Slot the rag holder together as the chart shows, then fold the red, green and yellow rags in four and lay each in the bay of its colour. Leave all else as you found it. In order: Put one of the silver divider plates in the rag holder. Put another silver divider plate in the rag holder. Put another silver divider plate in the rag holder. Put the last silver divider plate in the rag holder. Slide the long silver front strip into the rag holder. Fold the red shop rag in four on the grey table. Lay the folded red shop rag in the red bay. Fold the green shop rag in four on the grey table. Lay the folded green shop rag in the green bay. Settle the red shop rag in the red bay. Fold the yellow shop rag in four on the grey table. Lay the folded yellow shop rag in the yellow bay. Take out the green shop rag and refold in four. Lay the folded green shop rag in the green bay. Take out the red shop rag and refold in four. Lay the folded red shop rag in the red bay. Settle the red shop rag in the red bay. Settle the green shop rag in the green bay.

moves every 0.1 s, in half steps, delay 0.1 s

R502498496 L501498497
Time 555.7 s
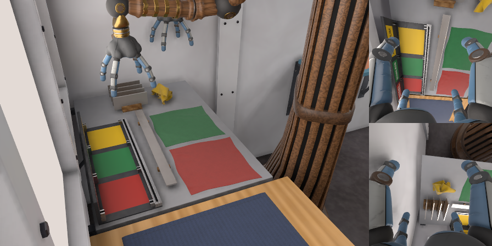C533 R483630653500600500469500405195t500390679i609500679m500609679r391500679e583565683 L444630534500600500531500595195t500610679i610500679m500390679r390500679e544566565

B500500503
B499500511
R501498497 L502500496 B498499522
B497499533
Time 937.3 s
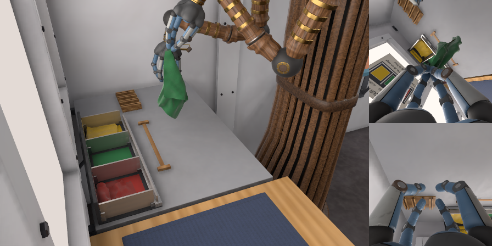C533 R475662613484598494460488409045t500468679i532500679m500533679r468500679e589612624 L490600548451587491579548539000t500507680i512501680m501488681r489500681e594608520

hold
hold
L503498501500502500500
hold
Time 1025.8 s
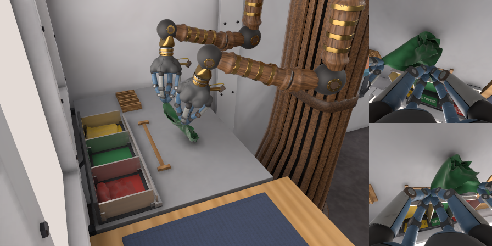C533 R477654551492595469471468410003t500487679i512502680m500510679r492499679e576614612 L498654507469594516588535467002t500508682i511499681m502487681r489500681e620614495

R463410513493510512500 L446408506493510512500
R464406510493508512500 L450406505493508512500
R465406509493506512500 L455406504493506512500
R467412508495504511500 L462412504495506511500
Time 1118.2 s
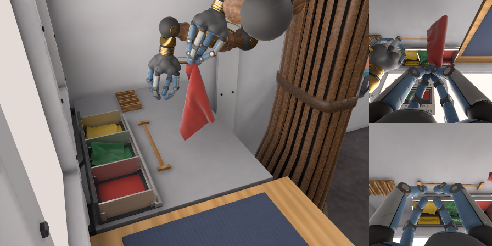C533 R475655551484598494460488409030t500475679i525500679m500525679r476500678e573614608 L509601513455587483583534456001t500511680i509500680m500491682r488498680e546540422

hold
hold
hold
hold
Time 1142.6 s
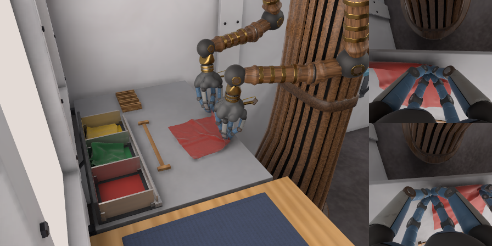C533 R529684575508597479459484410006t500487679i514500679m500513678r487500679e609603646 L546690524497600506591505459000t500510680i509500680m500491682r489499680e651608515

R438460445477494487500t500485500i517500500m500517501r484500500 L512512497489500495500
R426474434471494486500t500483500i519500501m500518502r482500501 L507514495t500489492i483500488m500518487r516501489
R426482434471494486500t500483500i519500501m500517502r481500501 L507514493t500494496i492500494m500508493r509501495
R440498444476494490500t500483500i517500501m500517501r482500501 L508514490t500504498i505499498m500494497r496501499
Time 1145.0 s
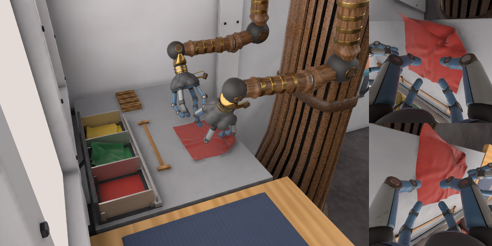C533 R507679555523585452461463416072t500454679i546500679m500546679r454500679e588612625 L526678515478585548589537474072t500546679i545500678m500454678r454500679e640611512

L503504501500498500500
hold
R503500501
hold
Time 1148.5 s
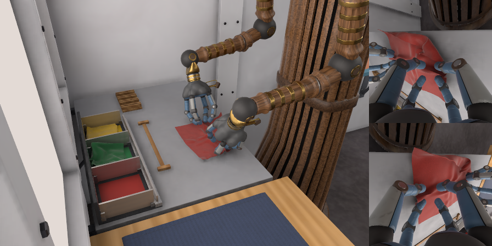C533 R520690554519585451456463419038t500471678i533500679m500529679r470500679e598609633 L537690509481585550588537469037t500526678i529500679m500470679r471499678e644610513

R499504506t500504500i495500500m500495500r505500500 L501504494t500496501i494500500m500505500r504501501
Rt500504501i495500500m500495500r505500500 L501504494t500496500i494500499m500505499r504501500
R499502503t500503501i495500500m500494500r505500500 L504504495t500496501i494500500m500505500r504501501
R501502504t500504501i495500500m500494500r505500500 L504504495t500496501i494500500m500505500r504501501
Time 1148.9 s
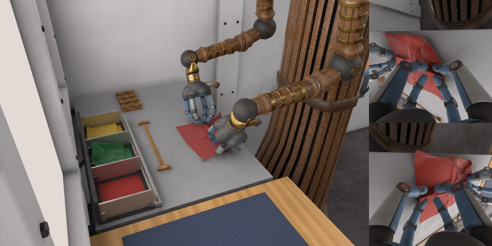C533 R519690555519585451456463419026t500477678i527500679m500523679r476500679e598609633 L537690508481585549587537469025t500520678i522500679m500475679r477499678e643610513

R501504504t500504500i495500500m500494500r505500500 Lt500496501i495500500m500505500r504501501
R501504504t500504500i495500500m500494499r505500500 L502504496t500496500i494500499m500505500r504501500
R499502506t500504501i495500500m500494500r505499500 L504504495t500495500i494500499m500505500r505501500
R499502506t500503501i495500500m500494500r505499500 L504504495t500496500i494500500m500505500r504501500
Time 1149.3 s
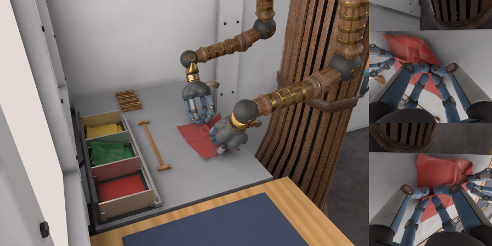C533 R519691556519585451455463419013t500484678i522500679m500516679r482501679e598609633 L537691507481585549587537469013t500513678i516500679m500481679r484499678e643610513

R499502503t500504501i494500500m500495500r505499500 Lt500496500i495500500m500506500r504501500
R501502502t500504500i494500500m500494499r505499500 L503504498t500495500i494500500m500506500r505502500
Rt500505500i494500499m500494499r506499499 Lt500495500i493500499m500506499r501502500
Rt500505500i493500499m500492501r507498499 Lt500494499i491500500m500508498
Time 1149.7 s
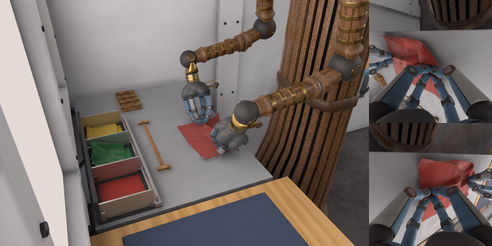C533 R518691557519585451455462419004t500488679i517500680m500512680r486502680e598609633 L538691506481585550587537469006t500510680i513500681m500484681r485497680e643610513

Rt500501500i493500499m500491501r502498499 L500504500t500494500i490500499m500504498
Rt500500499i493501499m500490498 Lt500496498i489501498m501507497r504504498
Ri491501498 Lt500492496i487501493m502512494r510504496
Ri490502500m501494497 Lt500492495i485502493m502513494r512504495
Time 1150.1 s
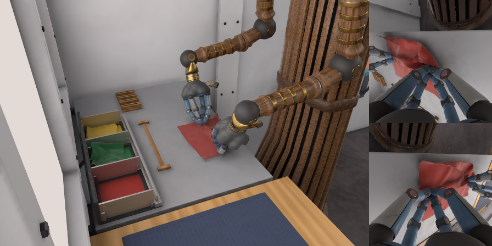C533 R518691556519585450456462419001t500488680i513498681m499509683r485502680e598609633 L538691506481585550588537469004t500508681i511499684m498484681r484496680e643610513

Rt500505498i492503496m501490496r508498497 Li486501493
Rt500508496i489503492m502486493r512498494 Lt500491495i485501492m502513493r512504494
Rt500512494i483502487m502480490r517498491 L500504500t500487493i479501488m502519490r517504491
R502500499t500515492i478502485m501473485r522498487 L500502500t500483490i473500484m502524486r522504487
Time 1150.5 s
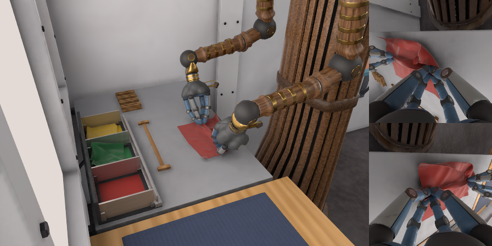C533 R518691556519585450456462419001t500489680i513498681m499509683r486502680e598609633 L538691506481585550588537469003t500508681i511500684m498486681r485496680e643610513

R503492498 L498494501
R504480495 L498482504e498498508
R504462495t500513493i482503489m501477488r519498489 L501462504t500485491i476500486m503520488r519504489
R504450495t500510495i487503493m501483492r514498493 L501448504t500489494i482500491m503514492r514504493
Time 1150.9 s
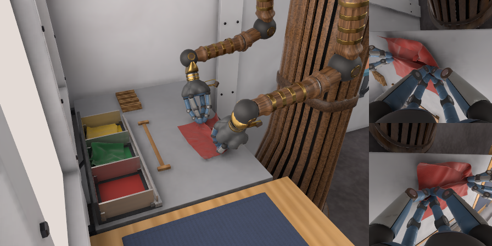C533 R518688556519585451455463419000t500488680i511497680m499508683r486502680e598609634 L537688506481585550588537469002t500508681i510500683m497487680r486496680e644610514

R503454498t500509495i488503493m501484492r513498493 L501452504i483500491m503513493r513504494
R503466498t500510494i486503492m501482491r515498492 L501466502t500488493i481500490m503515491r515503492
R502480499t500509495i488503493m501484492r513498493 L500482500t500489494i483500491m503513493r513503493
Ri489503494m501485493 L500494500t500490494i484500492r512503494
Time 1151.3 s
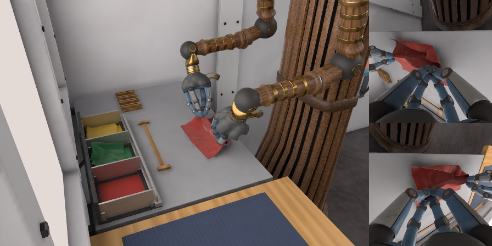C533 R519679555518585451455463419000t500488680i511497680m499508683r486502681e599609634 L537679507481585549588537469002t500509681i511500683m497487681r486497680e645609515

hold
hold
Rt500509496
hold
hold
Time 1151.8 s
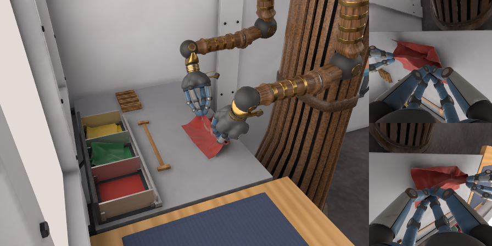C533 R519679555519585451455462419000t500489680i512498680m499509683r486502681e599609634 L537679507481585550588537469003t500509681i511500684m497487681r486497680e645609515

L502498499
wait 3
R502488499503500501500 L501488502497500499500
R499472498506500501500 L497472502
R494446495509500503500 L492448503493500497500
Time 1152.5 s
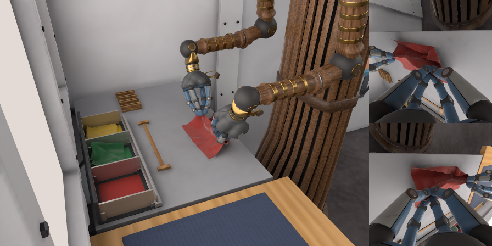C533 R519677555519586452456464418000t500489680i512498680m499509683r486502681e599609634 L537677507481585549588537469003t500509681i511500684m497487681r486497680e645609515

R492428491511502505500 L485428503488502496500
R499428491512512504500t500509495i488502493m501483492 L472428502483512497500t500489494i483500491r513503493
R504440492511522502500t500510495i486502492m501481491r515498492 L461440503483522500500t500487494i481500490m503515492r515503492
R510462493506530501500t500512493i484502490m501479489r517498490 L455462502484530501500t500486493i479500489m503517491r517503491
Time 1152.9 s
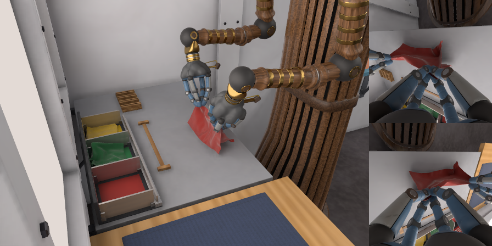C533 R517663554513590458451469418000t500489680i511498680m499509683r486502681e599609634 L532663507486590541586532460003t500509681i511500683m497487681r486497680e639611510

R514480495503532501500t500513493i483502489m501477488r519498489 L456480499485534503500t500487493i481500490m503515492r515503492
R517488496503534501500t500514492i481502488m501475487r521498488 L457488500488534503500t500490494i483500492m503513493r512504494
R518488498502534499500t500515491i479502487m501473485r522498487e531488520 L457488500488534503500t500489494i482500491m503514492r513504493
R518488498502534499500 L456488499487534506500t500487493i480500490m503516491r515504492
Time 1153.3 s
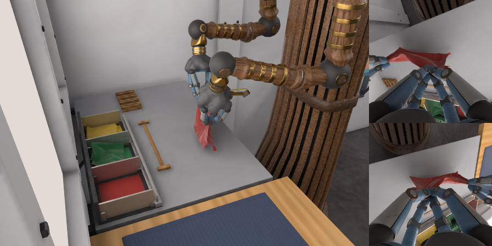C533 R519659553503591459433471432000t500489680i511498680m499508683r486502680e606606637 L522659507493594533573528437003t500509681i511500684m497487681r486496680e626613502

R517490496503534501500 L456488499487534506500t500486492i478500488m503518490r517504490
R517490496503534501500 L457488500486534505500t500485491i476500487m503519489r519504489
R517490496503534501500t500513492i482502489m501476487r519498488 L458488502486532505500t500484491i474500486m503521488r520504488
R514492493502534499500t500512493i484502490m501478488r517498490 L462492504486532507500t500482490i472500484m503523486r522504487
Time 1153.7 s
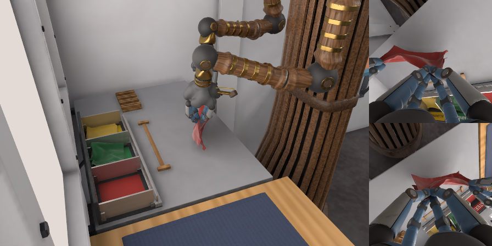C533 R522657552492592462417473451000t500489680i511498680m499508683r486502680e613604639 L512657506497597525553522418002t500509681i510500684m497487681r486496680e613613497

R514494488499532496500t500513493i482502490m501476488r519498489 L464496508486532507500
R514498485500532493500t500515492i480502488m501474486r521498488 L469500514486532507500
R514502481500532490500i480502487m501473485r522498487 L472502516485532510500
R513504479499530488500 L474502518486532512500
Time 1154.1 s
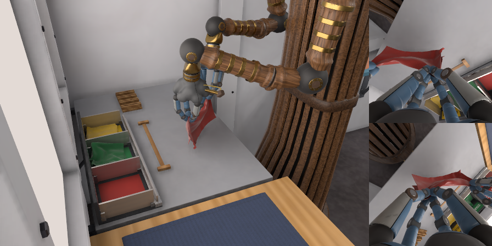C533 R525656550487593465406477474000t500488680i511498680m499508683r486502680e616603636 L504657508498599515530515406002t500508681i510500684m497487681r486496680e606613496

R513504479498530489500 L475504520486532512500
R511504480498532489500 L475504520485532510500
R513504479499532488500 L476504521485532510500
R511504478498530487500 L476504519486532512500
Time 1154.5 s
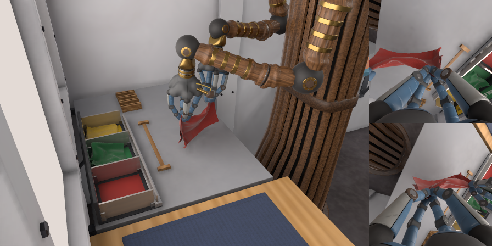C533 R527657545487594467401485497000t500488680i511498680m499508683r487502680e617604632 L498658512493600505505505400002t500508681i510500684m497487681r486496680e603612496

R511504478497530488500 L476506519486532512500
R513504479498530489500 L475506520485530510500
R513506479499532488500 L476504521486532512500
R513506479499532488500t500516491 L475504520486532512500
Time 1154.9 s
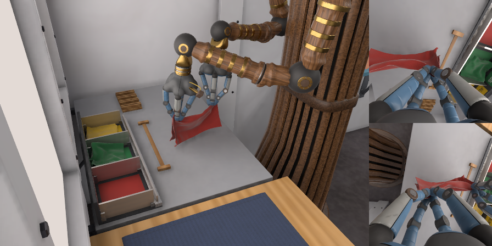C533 R529659541488594469402494521000t500488680i511498680m500508683r487502680e617605627 L492659516486599497480494402002t500508681i510500684m497487681r486496680e601612496

R511504480498528489500 L478504517488530511500
R507500488498516494500 L488502511493518507500
Rt500514492i482502489m500477487r518498489 L498500504
R503500501t500510495i488502494m500483492r513498493 L503498501498500501500t500485491i475500487m503520488r519504489
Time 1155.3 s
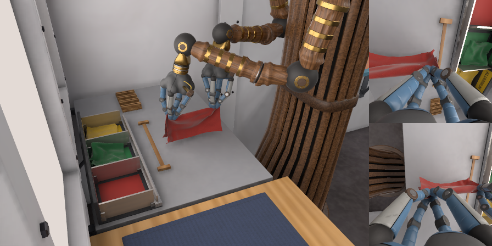C533 R530659537489595470407501537000t500488680i511498680m500508683r487502680e617605625 L487660519479598493464486408002t500508681i510500684m497487681r486496680e600612497

R503500501500500500500t500509495i490502494m500485493r511498494 Lt500488494i481500491m503515492r514504493
Lt500490495i483500492m503513494r512504494
Lm503513493
R498510511499502498500 L496510512499502503500t500489494m503514493r513504493
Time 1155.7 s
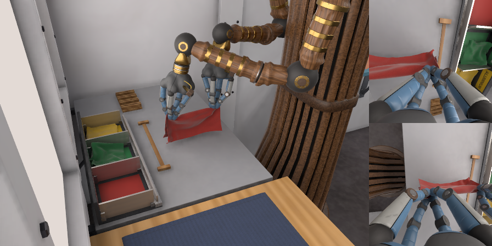C533 R531659537489595470407501537001t500488680i511498680m500508683r486502680e617605625 L487660519479597492464485408003t500509681i510500684m497487681r485496681e600612497

R491534533495506496500 L484534540497506502500
R484554555491506494500 L474554564496508501500
R475562573489504495500t500510494i487502493m500483491r514498492 L471560575497504499500t500488493i482500491m503515492r514504492
R473564581488500493500t500512494i486502492m500481490r515498491 L469562579497500495500t500487493i480500490m503516491r516504492
